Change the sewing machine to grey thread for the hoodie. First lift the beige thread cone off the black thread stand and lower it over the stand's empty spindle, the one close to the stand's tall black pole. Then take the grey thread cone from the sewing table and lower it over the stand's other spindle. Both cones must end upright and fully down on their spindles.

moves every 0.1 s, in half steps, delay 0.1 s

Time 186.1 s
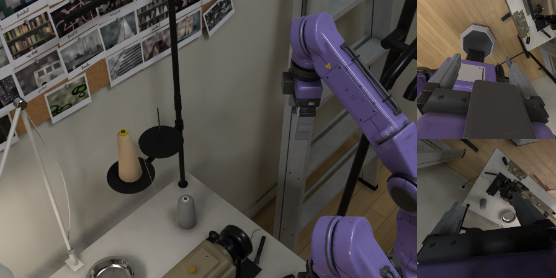C546 R549688441500600500502500400094e597679390 L544697336500600500499500600094e591684279

hold
R500496500 L500496500
R500488500e500490500 L500488500e500490500
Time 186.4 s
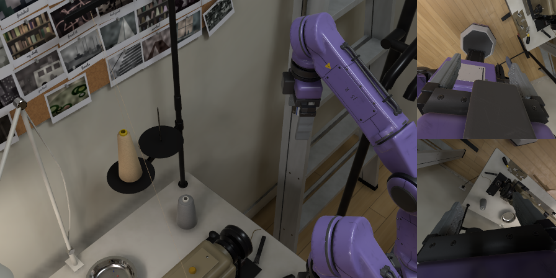C546 R549688441500600500501500400094e597679390 L544697336500600500499500600094e591684279

R500478500e499476499 L500478500e501476499
R500464500e499462496 L500466500e500460497
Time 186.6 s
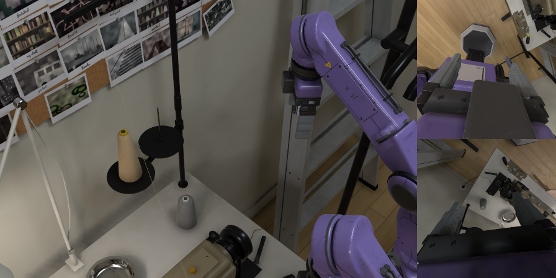C546 R549686441500600500501500400094e597678390 L544696336500600500499500600094e590684280

R501452499e500454500 L500454497e500454500
R501442499e508450509 L501442499e497454506
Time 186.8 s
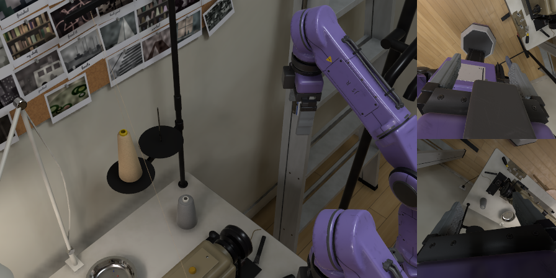C546 R549683441500600500501500400094e597675390 L544693336500600500499500600094e591680280

R500438500e508448509 L500436500e496454510
R500438500e507448504 L501440501e497452508
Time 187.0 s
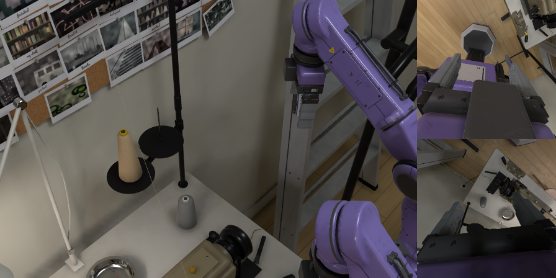C546 R549677441500600501502501400094e597670390 L544687336500600500499500600094e590676280

R500442500e500448500 L500444500e498450504
R500444500e500448500 L499448499e500450500
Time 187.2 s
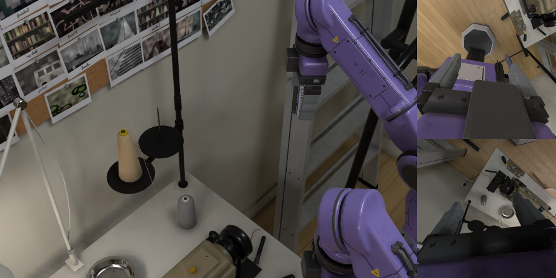C546 R549672441499600501501501400094e598665391 L544681336500600500499500600094e590671281

R500446500e500448500 L499448499e500448500
R500444500e500448500 L500446500e500450503
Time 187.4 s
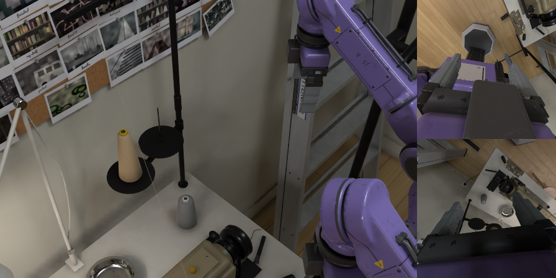C546 R549667441499600501501501400094e598660391 L544676336500600500499500600094e590666281

R500446500e500448500 L501446501e501450501
R500446500e500448500 L501448501e500448500
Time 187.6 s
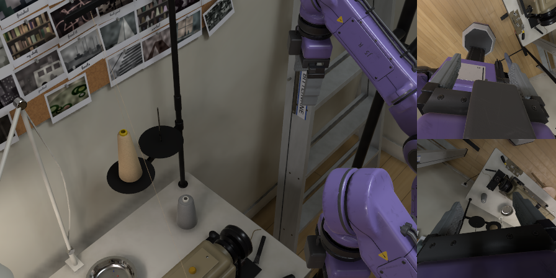C546 R549662441499600501501501400094e598655391 L544671336500600500499500600094e590661281

R500444500e500448500 L501446499e500448500
R500446500e500448500 L500448497e501448499
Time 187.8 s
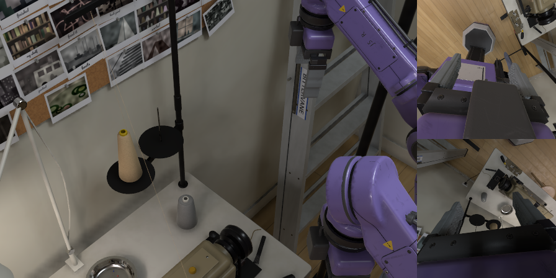C546 R549657441499600501501501400094e598650391 L544666336500600500499500600094e590656281

R500446500e500448500 L499448499e500448500
R500446500e500448500 L500448500e500450500
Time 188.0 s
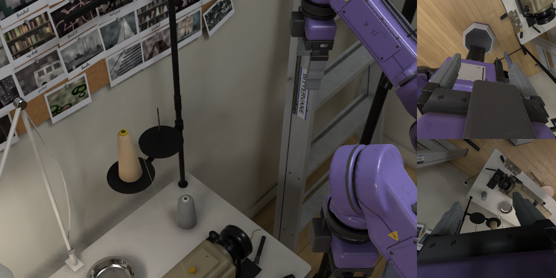C546 R549652441499600501501501400094e598645391 L544661336500600500499500600094e590651281

R500446500e500448500 L500446500e500450500
R500444500e500448500 L500446500e500450500
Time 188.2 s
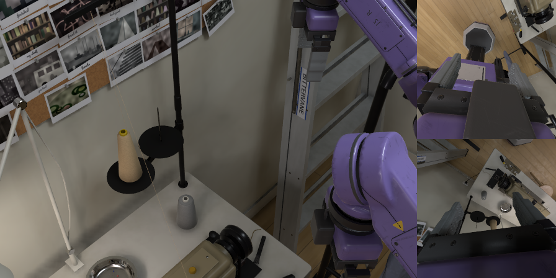C546 R549647441499600501501501400094e598640391 L544656336500600500499500600094e590646281

R500448500e500448500 L500450500e500448497
R499456499e492450491 L500458500e503444492
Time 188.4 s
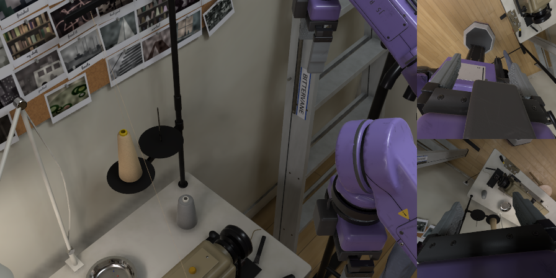C546 R549642441499600501501501400094e598635391 L544651336500600500499500600094e590641281

R499468499e490460490 L501470499e504454490
R499480499e495476491 L501482499e503474494
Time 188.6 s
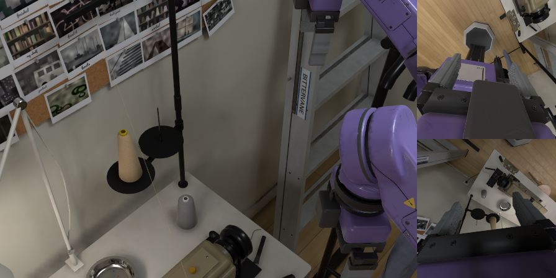C546 R549638441500600500501500400094e598630391 L544648336500600500499500600094e590636280

hold
L500498500
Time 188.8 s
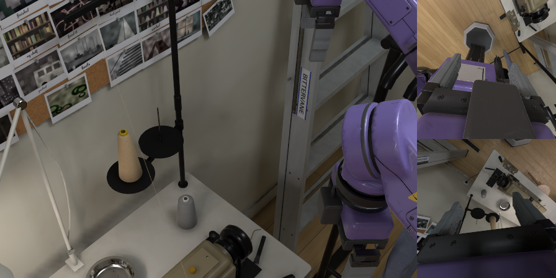C546 R549636441500600500501500400094e597627390 L544646336500600500499500600094e591632279

hold
hold
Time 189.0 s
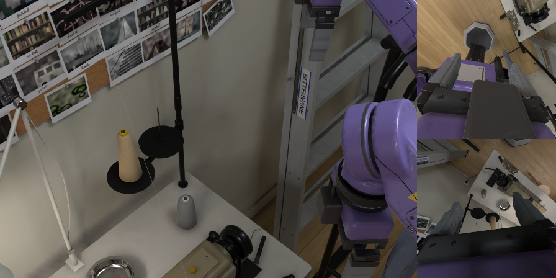C546 R549636441500600500502500400094e597627390 L544646336500600500499500600094e590632279

hold
R501500499
R503502500501500499500
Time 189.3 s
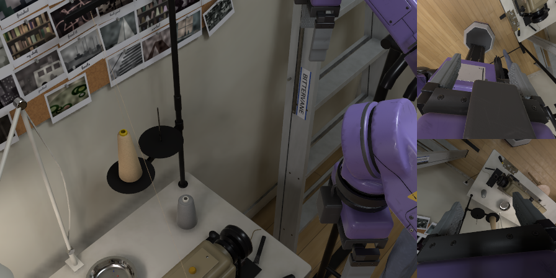C546 R549636441500600500501500400094e597627390 L544646336500600500499500600094e590632279

R504504504503496497500
R505510511506492492500
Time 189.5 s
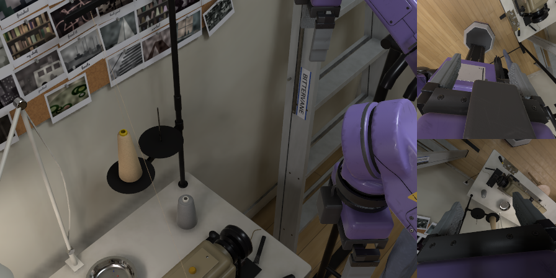C546 R549636441500600500501500400094e597627390 L544646336500600500499500600094e590632279

R508514520509488486500
R511520526513486482500
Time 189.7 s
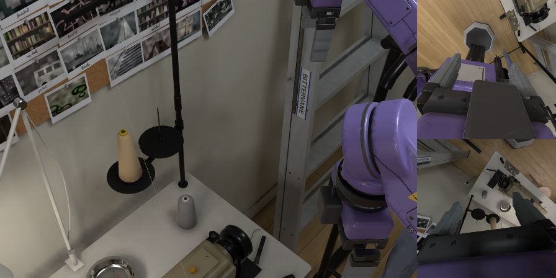C546 R549637442502600502504502400094e597627389 L544646336500600500499500600094e590632279

R512524533516480479500
R513526540520476475500
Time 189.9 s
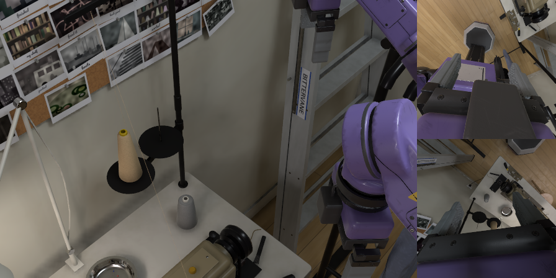C546 R550639445507600506508505400094e596627389 L544646336500600500499500600094e590632279

R510526548523470472500
R506528555526466470500
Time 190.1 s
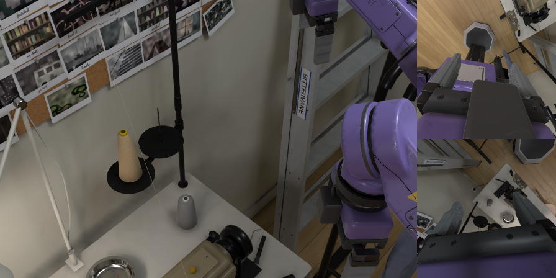C546 R551642448514598513517510402094e595628388 L544646336500600500499500600094e590632279

R498528562529462467500
R491528566531458465500e486504488
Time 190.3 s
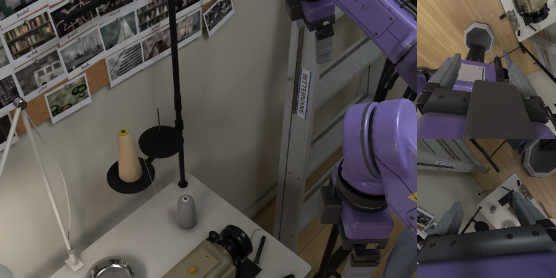C546 R552644453522595522528516405094e595628388 L544646336500600500499500600094e590632279

R478526570532452464500e483504485
R466526571533446465500e485504484
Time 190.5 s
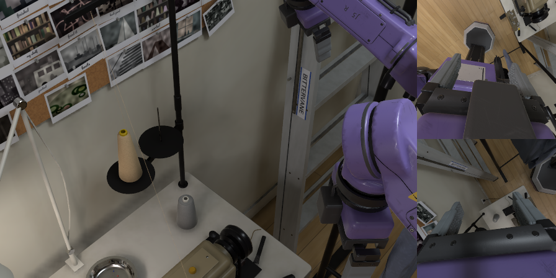C546 R552647460528590534542521412094e593628387 L544646336500600500499500600094e590632279

R450526569535440467500e486504483
R438528565533438468500e486504483
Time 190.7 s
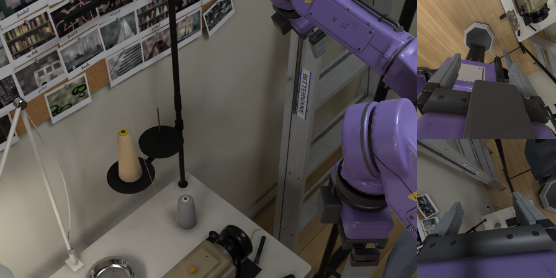C546 R549649466531582548559523422094e592628386 L544646336500600500499500600094e590632279

R421532556533434471500e486504483
R405536546532430473500e486504483
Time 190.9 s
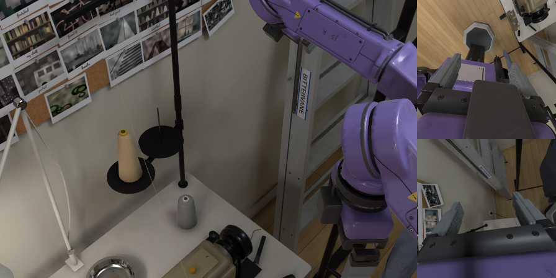C546 R544652473529573562575523438094e590629385 L544646336500600500499500600094e590633279

R393544533530426474500e488506481
R385550518527426477500e486506483
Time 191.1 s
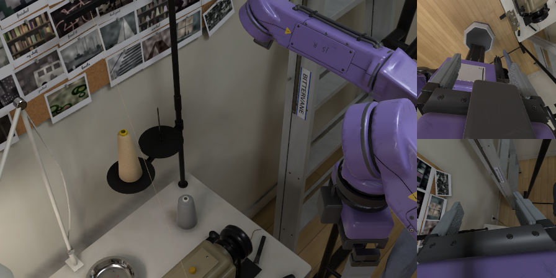C546 R535656477520564574589521458094e589629383 L544646336500600500499500600094e590632279

R378556500525424482500e486506483
R377562481520424484500e488506481
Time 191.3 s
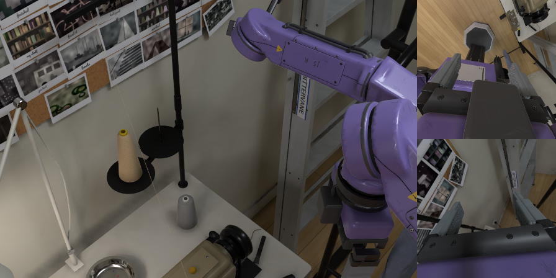C546 R525660480506556583597516482094e587630382 L544646336500600500499500600094e590633279

R381570464517424486500e489506483
R388574449513426488500e488506484
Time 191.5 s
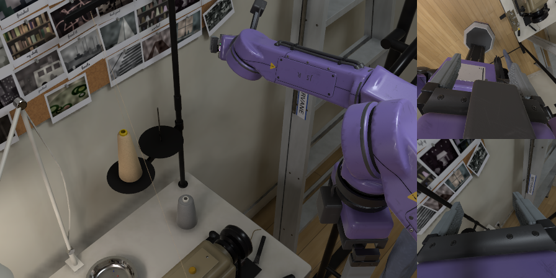C546 R513666479489550586599510507094e586631380 L544646336500600500499500600094e590633279

R396578437510428490500e489504486
R407576425506432492500e490504487
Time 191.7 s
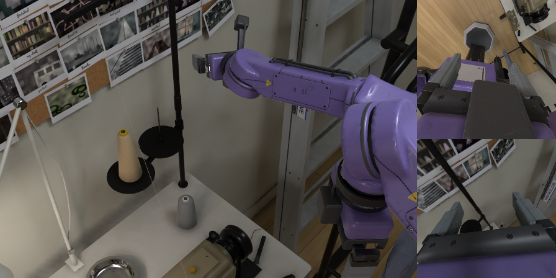C546 R503673475471547583595505530094e584631379 L544646336500600500499500600094e590633279

R420576419503436494500e492504488
R433572415502440496500e492506488
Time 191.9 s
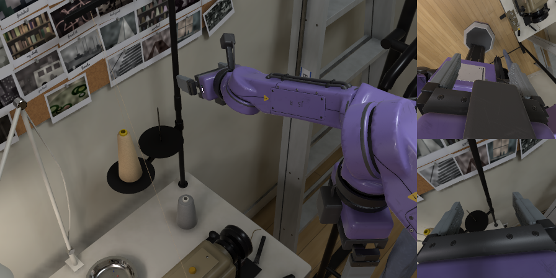C546 R493680468455546576586501551094e583632377 L544646336500600500499500600094e590632279

R446568414499446496500
R458562418499450496500
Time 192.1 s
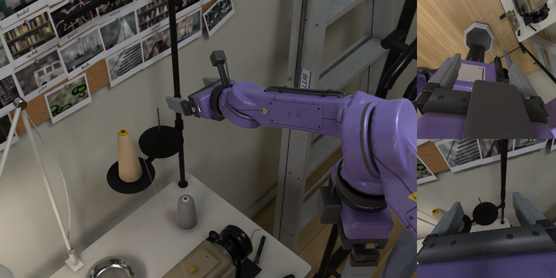C546 R487687460442546567575499566094e582633376 L544646336500600500499500600094e590632279

R469554424497456497500
R478548433496462498500
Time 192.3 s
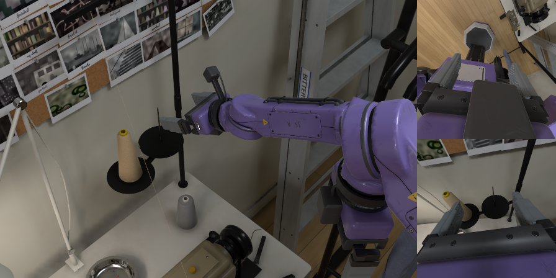C546 R483693453432548556563499577094e581633375 L544646336500600500499500600094e590633279

R483538442496470498500
R490530454497478500500
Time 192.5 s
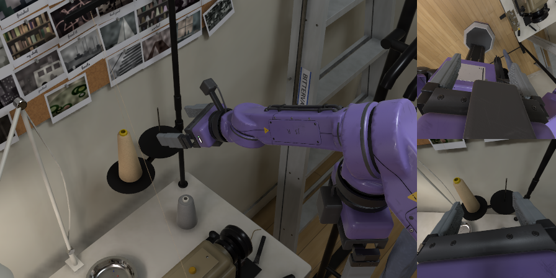C546 R480698446426549547553499585094e580634374 L544646336500600500499500600094e590633279

R494520467499484499500
R498512483
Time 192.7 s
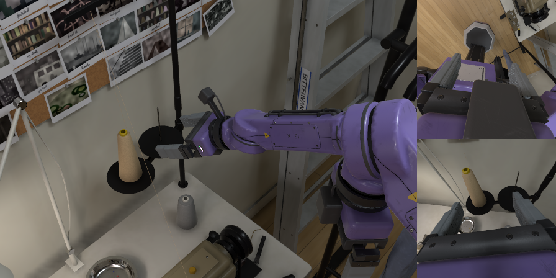C546 R479701441423549540546500589094e580634373 L544646336500600500499500600094e590633279

R499504493
hold
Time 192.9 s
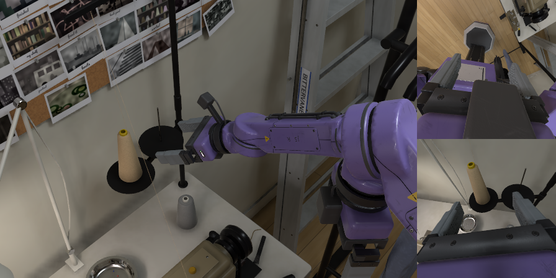C546 R479702439422550537543499590094e580634373 L544646336500600500499500600094e590633279

hold
hold
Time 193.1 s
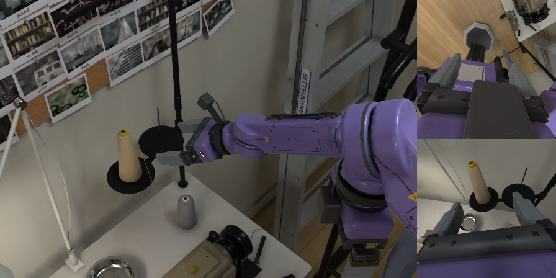C546 R479702439422550537543500590094e580634373 L544646336500600500499500600094e590633279

R474520508499484501500
R449542516500468503500
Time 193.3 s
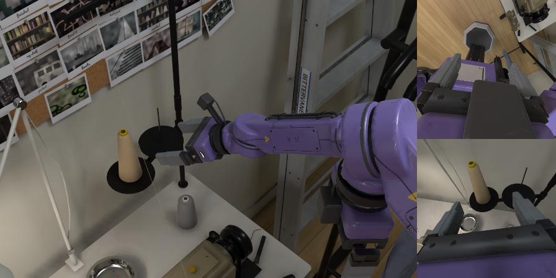C546 R478702439421550537542500591094e580634373 L544646336500600500499500600094e590633279

R430558522500458503500
R429560524501458501500
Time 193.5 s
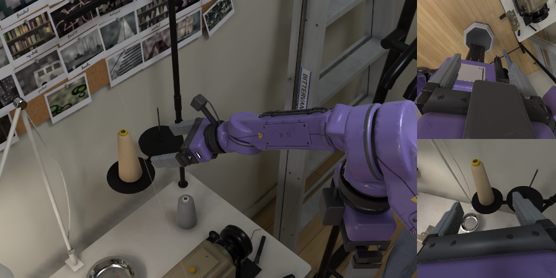C546 R473707440417549527531500595094e576636379 L545646335500600500499500600094e590633279

R429552521501468501500
R427542517500480503500
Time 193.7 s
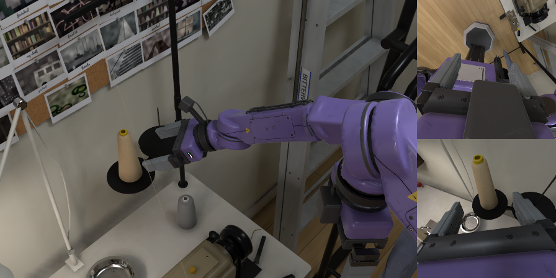C546 R466713443414549516518500598094e571639389 L544646336500600500499500600094e590633279

R423532512500490503500
R422528508
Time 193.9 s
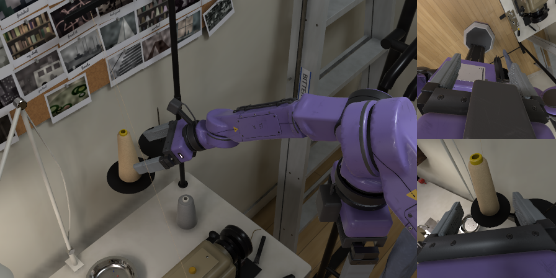C546 R459716444413548511513500599094e567644396 L544646337500600500499500600094e590633279

R430522508
R446516507
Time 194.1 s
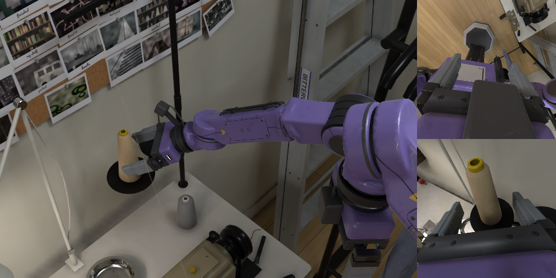C546 R452719445413548510512500599094e562650399 L544646336500600500499500600094e590633279

R469506505
R487500501
